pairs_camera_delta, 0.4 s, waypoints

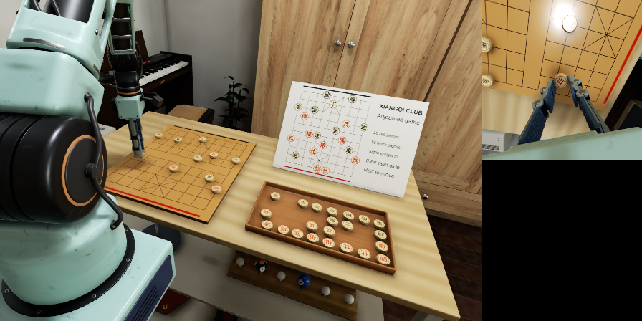R -327 -40 859, -6 84 55, 17 55 -82, 29. Base. Camera 1306, 6 -83 -55

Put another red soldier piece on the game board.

position x=-50 y=+8 z=+34 rotation rx=+1.7 ry=-16.1 rz=-10.6 grip=-29 | base forward=+0 left=+0 turn_left=+0.0
